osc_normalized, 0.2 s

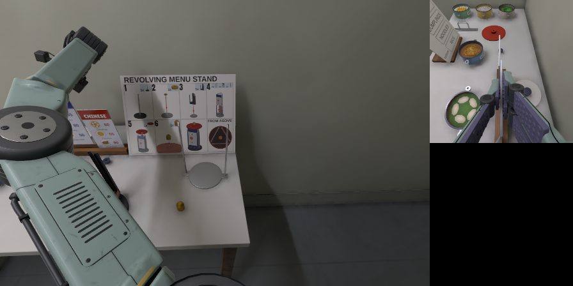R 837 463 238, 4 76 -65, 100 -6 0, 2. Base. Camera 239 -8 551, 74 -7 -67, -9 -100 0

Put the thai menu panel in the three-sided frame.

[-0.057, -0.049, 0.260, -0.002, 0.001, -0.030, 1.00, 0.000, 0.000, 0.000]
